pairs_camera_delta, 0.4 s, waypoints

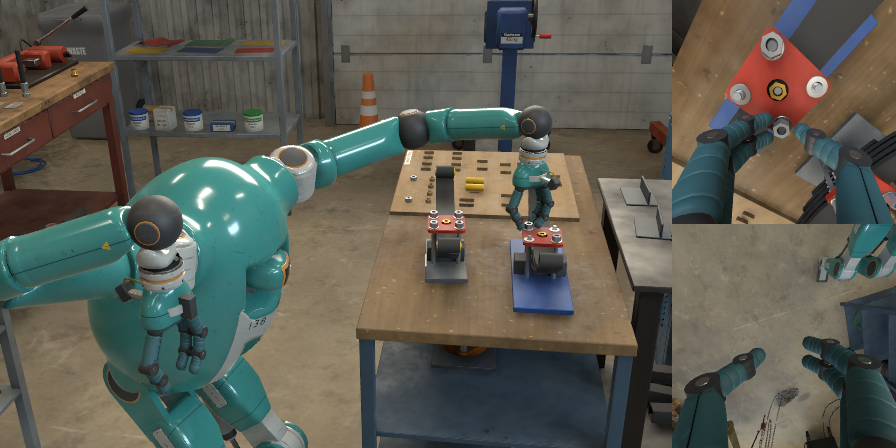R -227 211 1138, 3 91 41, 42 -39 82, 40, tips 0 -29 145, 12 28 146, -12 28 146. L 435 -5 1820, 3 91 41, -89 21 -40, 23, tips 0 20 145, 12 -20 147, -12 -19 147. Base. Camera 886, -4 -91 -41

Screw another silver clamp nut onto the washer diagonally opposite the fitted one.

R: position x=+0 y=+1 z=+0 rotation rx=-0.1 ry=+0.2 rz=-0.3 grip=+1 thumb thumb_x=+0 thumb_y=+0 thumb_z=+0 index index_x=+0 index_y=+0 index_z=+1 middle middle_x=+0 middle_y=+0 middle_z=+0 | L: position x=+0 y=+1 z=-2 rotation rx=-1.5 ry=-49.8 rz=-22.6 grip=-1 thumb thumb_x=+0 thumb_y=-1 thumb_z=+0 index index_x=+0 index_y=+1 index_z=+0 middle middle_x=+0 middle_y=+0 middle_z=+0 | base forward=+0 left=+0 turn_left=+0.0
